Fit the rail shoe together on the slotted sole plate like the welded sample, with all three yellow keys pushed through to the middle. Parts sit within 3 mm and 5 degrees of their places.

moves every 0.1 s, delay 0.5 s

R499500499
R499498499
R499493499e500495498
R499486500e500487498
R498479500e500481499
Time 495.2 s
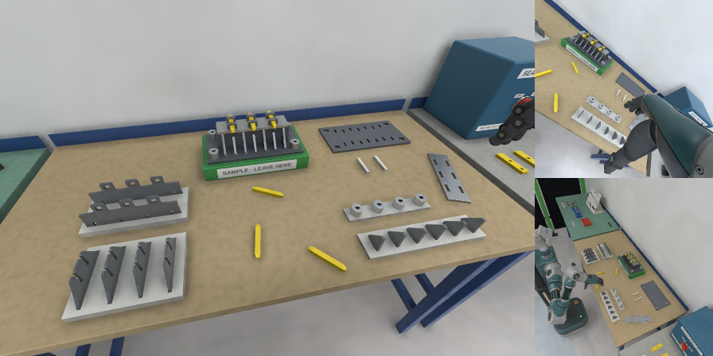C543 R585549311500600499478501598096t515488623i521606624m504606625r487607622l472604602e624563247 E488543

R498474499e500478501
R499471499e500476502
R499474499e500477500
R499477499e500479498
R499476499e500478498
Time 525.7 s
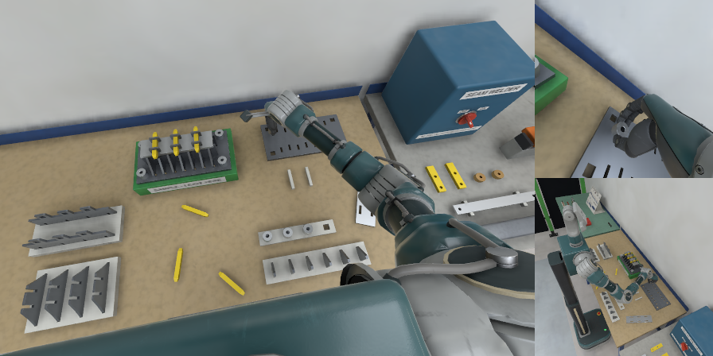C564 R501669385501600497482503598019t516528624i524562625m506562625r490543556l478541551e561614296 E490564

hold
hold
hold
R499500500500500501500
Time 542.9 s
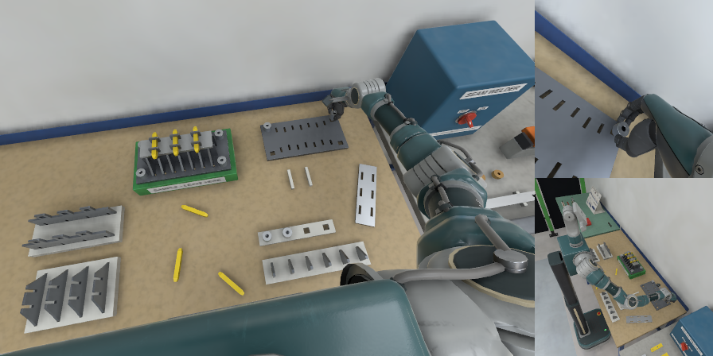C564 R557672402501600500481500598019t514529624i523563625m506564625r490543556l478542551e578602299 E490564

R499504498
R499503498
hold
hold
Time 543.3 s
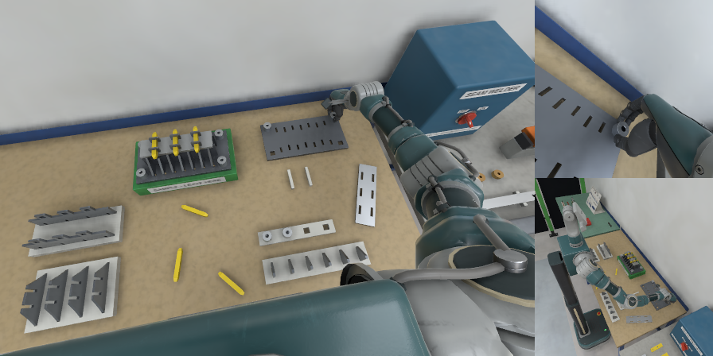C564 R557675402501600500482500598019t515529624i523563625m506564625r490543556l478542551e577603299 E490564

R499499499
hold
hold
Rt501519494
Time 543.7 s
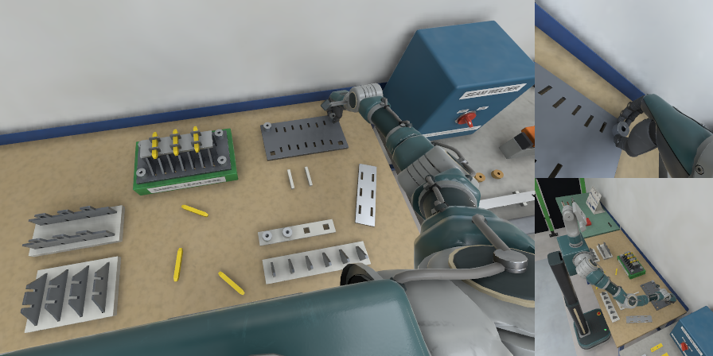C564 R557676402501600501481500598019t515529624i523563625m506563625r490543556l478542551e576603300 E490564

R499498498
hold
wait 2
R499499499t501518494m500492497
Rt500509498i500496499m500496499
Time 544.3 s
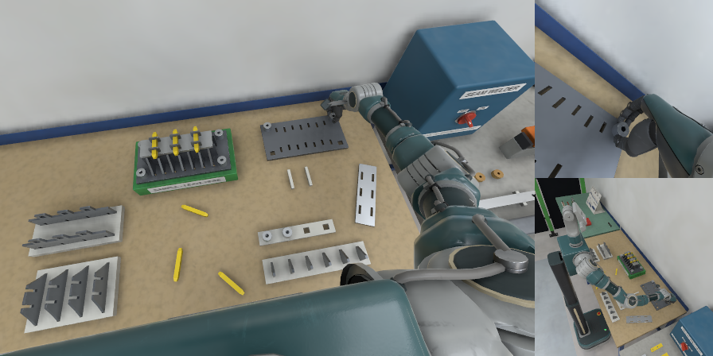C564 R557675402501600500481500598019t515529624i523563625m506563625r490543556l478542551e576603300 E490564

Rt500499500i500501500m500501500
hold
Rt500499500i500502500m500502500
Rt500499500i500502500m500502500
Rt500497500i500503500m500503500
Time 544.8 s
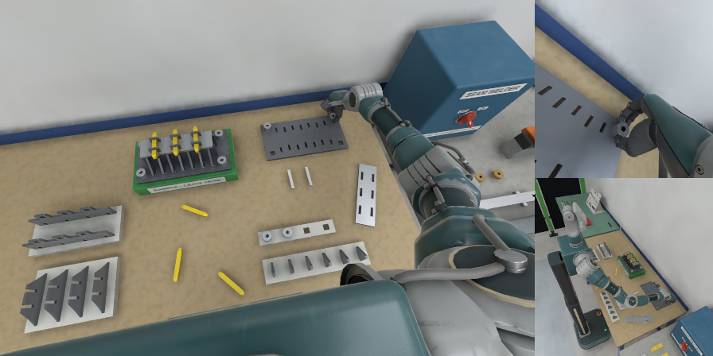C564 R557675402501600500482500598022t515527625i524564625m506564625r490543556l478542551e576603300 E490564

Rt500493500i500507500m500508500r500498503l500499503
Ri500507500r500498507
Rt501497500l501497504
Rr500499503l501499504
Rr500500502l500500503
Rr500500502l500500503
R499496498
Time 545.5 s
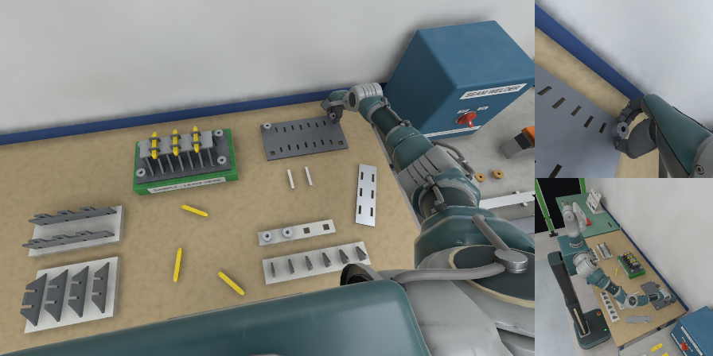C564 R557675402501600500482500598030t514523625i524568625m506569625r490542557l478541552e576603300 E490564

R499492497m501500500r500500502
R498484494l500500501
R495477490
R490478478
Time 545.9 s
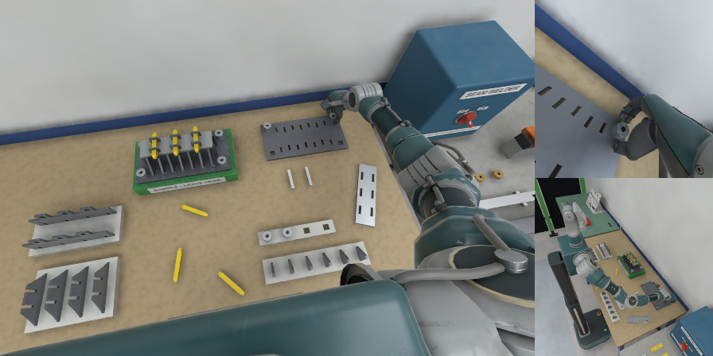C564 R557675402501600500482500598038t515520625i524573625m506574626r490540563l478540557e576603300 E490564

R484486464
R479493452i500501500r500500501
R477496448
R476498447t500499500
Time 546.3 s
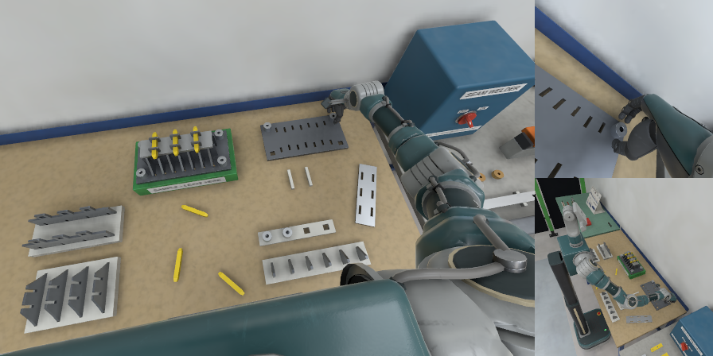C564 R557671401501600500482500598038t515520625i524573625m507574625r490540565l478539559e581602297 E490564

R476499447
R476499447
R476499446e514500474
R476499446m500501500
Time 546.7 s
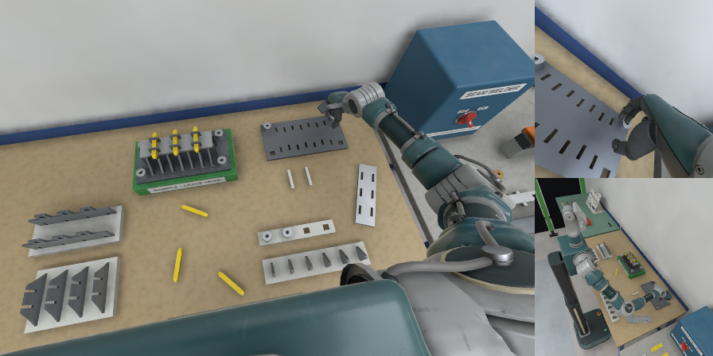C564 R551667386501600501482500598038t515520625i524573625m507574625r490540566l478539559e591604285 E490564

R476499446
R477499446
R477499446
R476499447t500499500i500501500
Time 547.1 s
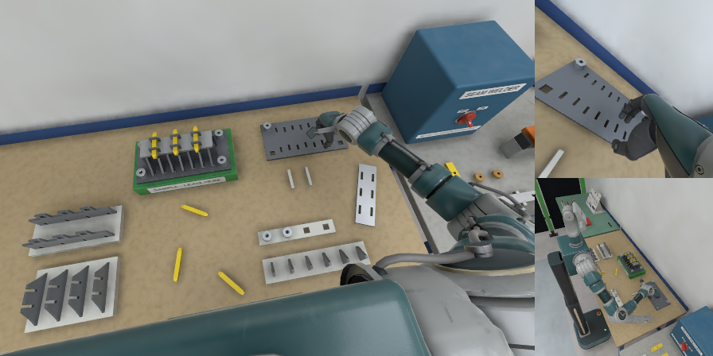C564 R542666365501600501482500598039t515520625i524574625m507574625r490540566l478539559e597605273 E490564

R476499447
R476499446e500506476
R476500446e498506475
R477500447m500501500e495508473
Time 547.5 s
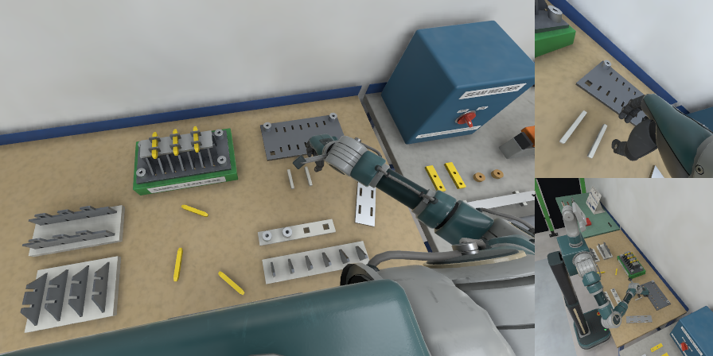C564 R533666343501600501482500598040t515520625i524574625m507574626r490540566l478539559e600607263 E490564

R477500448e493509471
R479500452e492508473
R482502459500501500500e492506476
R487505471e494504482
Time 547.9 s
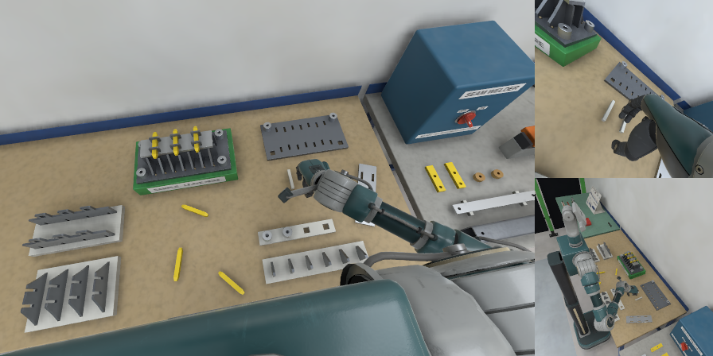C564 R524666322501600500482500598041t515519625i524575625m507574626r490540566l478539559e600610253 E490564

R491508481e496503488
R496508491e499501494
R498505497e501500498
Re501499500
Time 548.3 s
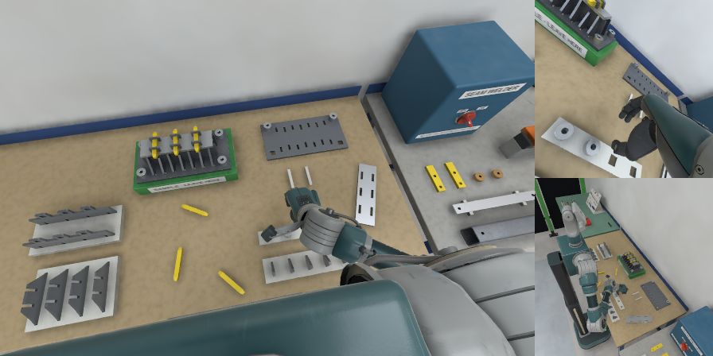C564 R516666302501600501482500598041t515519625i524575625m507575626r490540566l478539559e596614242 E490564

hold
hold
hold
hold
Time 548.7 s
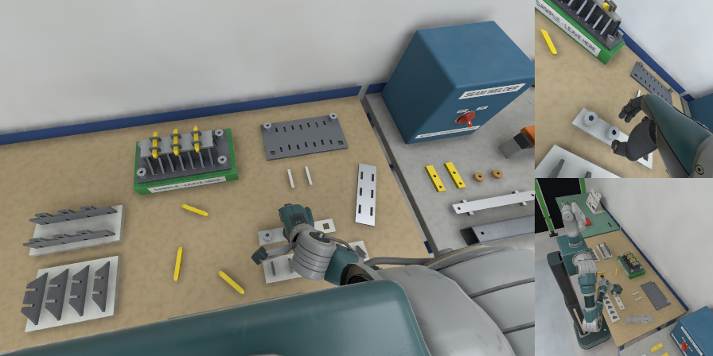C564 R513668296500600501483499599041t515519625i524575625m507575626r490540566l478539559e595615239 E490564

hold
R500500501
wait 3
R499505499500499500500
R499509499t500501500m500499500
R499515499
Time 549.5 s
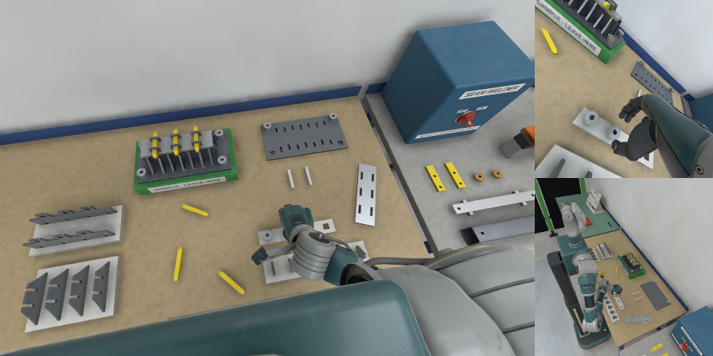C564 R513669296500600500483500599041t515519625i524575625m507575626r490540566l478539559e595615239 E490564

R499517499i500499500m500498500
R499516499t500505499i500498500m499497499r500500499
R500511499t500501500i500499500m500499500r499500500
R499506499
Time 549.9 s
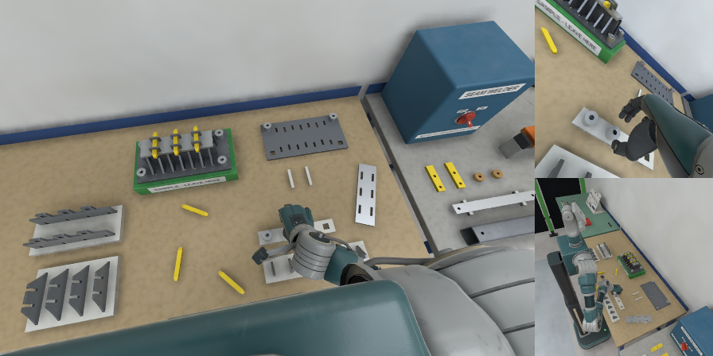C564 R513671296500600500482500598041t515519625i524575625m507575626r490540566l478539559e595615239 E490564

Rm500501500
hold
Rt500503500i500498500m500497500
Rt500505500i500496500m500495500r501500500
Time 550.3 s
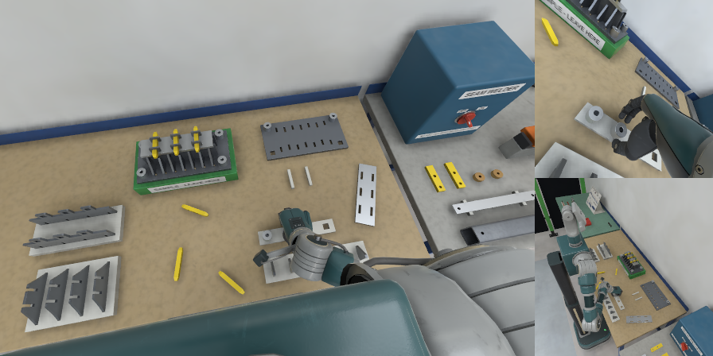C564 R513677296500600500482500598036t515522624i524573625m506573625r490540566l478539559e594615238 E490564

Rt500505500
Rt500505500i500496500m500495500
Rt500504500i500496500m500495500
Rt500504500i500496500m500495500
Rt500499500i500496500m500495500
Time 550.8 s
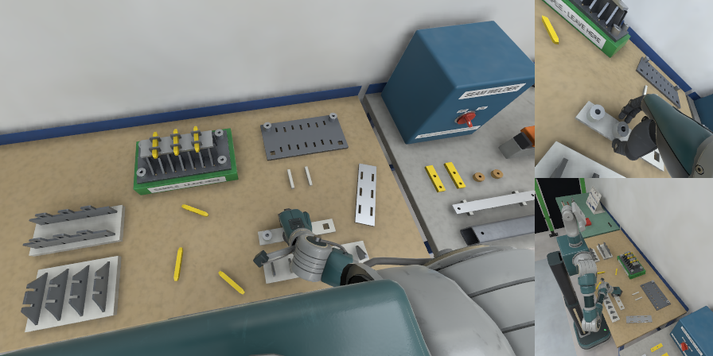C564 R513677296500600500482500598035t515522624i524572625m506572625r490540566l478539559e593615238 E490564

Ri500496500m500500499
Ri500496500m500501499
Ri500496500m500501500
Rt500506499i500499500m500497500
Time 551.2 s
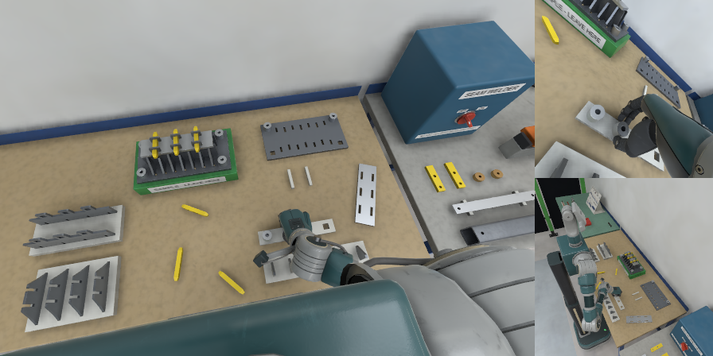C564 R513677296500600500482500598024t515527625i524567625m506566625r490540566l478539559e593615238 E490564

Rt501512498i499498499m500494499r500500497l501500498
hold
Rt501512497i499495498m500495498l501501497
Rt501512496i499494498m499494497r499500497
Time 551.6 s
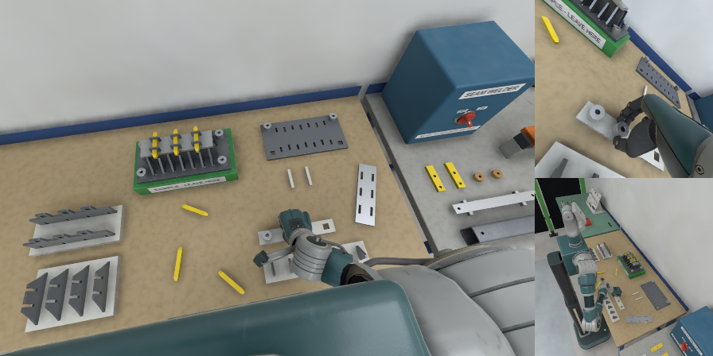C564 R513677296500600500482500598024t515525625i524564625m506565625r490540566l478539559e593615238 E490564

Rt501513496i499493498m499493497l500500498
Rr500500497l500500498
Rm500494498r500500497l500500498
Rl500501498
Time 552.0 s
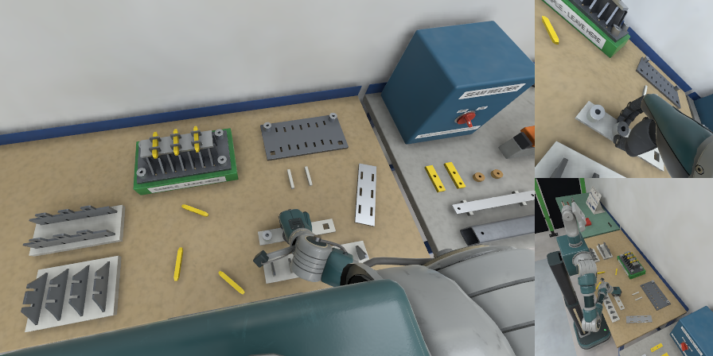C564 R513677296500600500482500598021t515528625i524564625m507564625r491540563l479539557e593615238 E490564

Rr500501497l500501498
hold
Rt500513497r500501498l500501498
hold
hold
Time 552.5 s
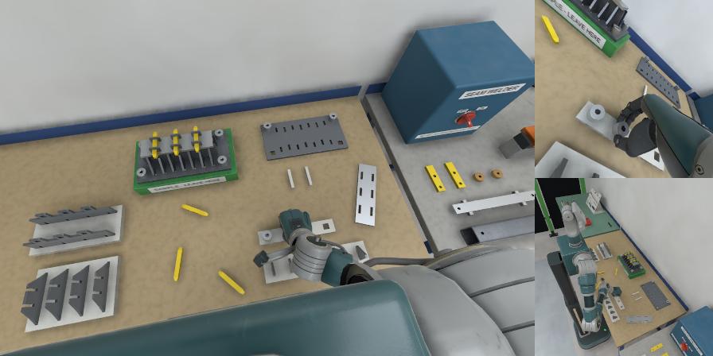C564 R513677296500600500482500598020t515529624i524564625m506563625r490540559l479540554e593615238 E490564

R499494500r500501499
R499489501
R499484504
R498483510
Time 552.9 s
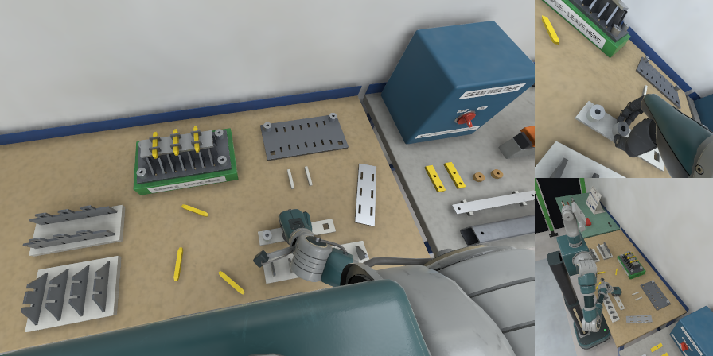C564 R513677296500600500482500598020t515529624i524563625m506564625r490541557l478541552e593615238 E490564

R496486522t501515496i499493498m500493497r499501499
R494490534t502517495i499492498m500492497
R492494544t502519494i498491497m500491496e490509532
R491496549
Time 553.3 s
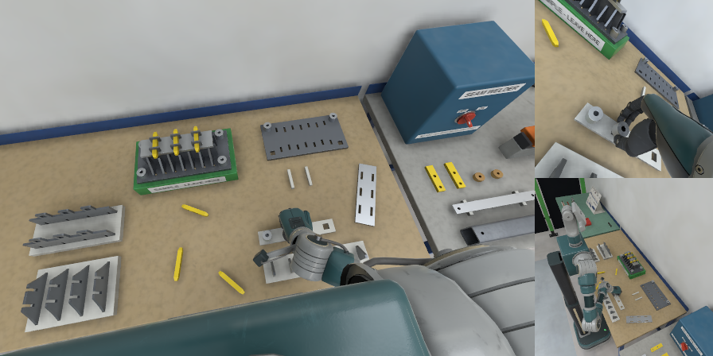C564 R513674296500600500482500598020t515529624i524563625m506564625r490542556l478542551e594615238 E490564

R492498552
R492498552
R491498552
R491497552
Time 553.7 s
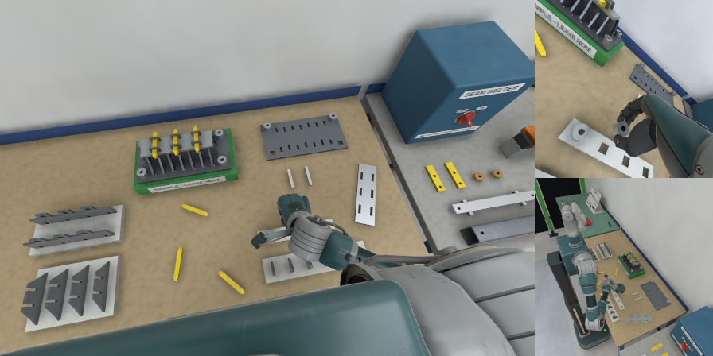C564 R511669308500600500482500598020t515529624i524563625m506564625r490543556l478542551e591618247 E490564

R492497552501500499500
R492497551e481499536
R492498549
R492498547
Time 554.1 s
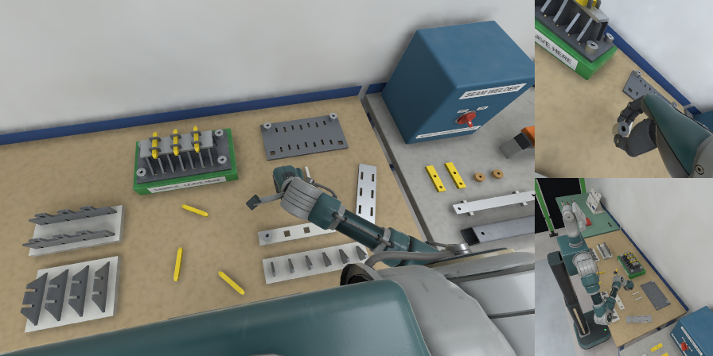C564 R508669329501600500482500598019t515529624i523563625m506563625r490543556l478542551e583621260 E490564

R493500540
R494502532
R496505520
R498506510
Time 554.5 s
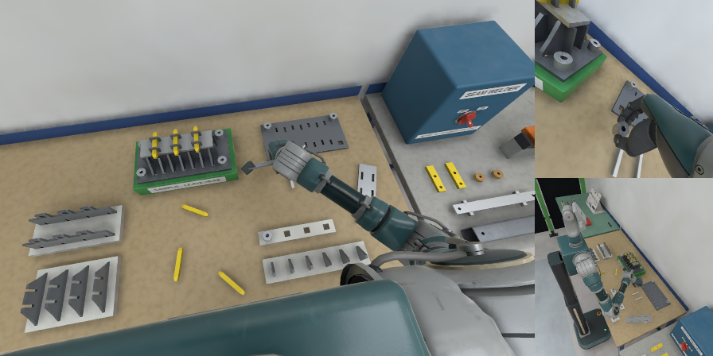C564 R505668351502600500482500598019t515529624i523563625m506563625r490543556l478542551e575621274 E490564

R499505503
hold
hold
hold
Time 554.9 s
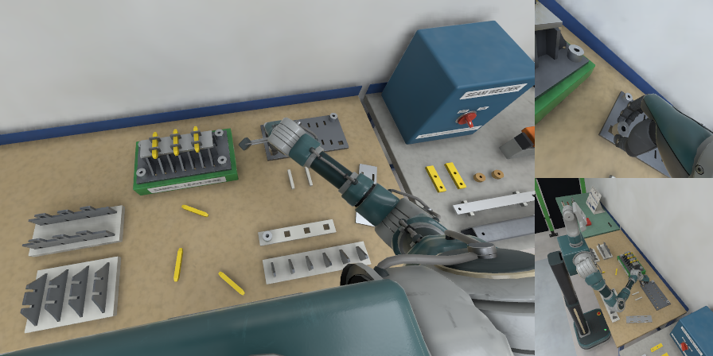C564 R502668364502600501482500598019t515529624i523563625m506563625r490543556l478542551e568621282 E490564

R499499499500499500500
hold
R500501499
R500504498
R500506497
R500505497500500499500
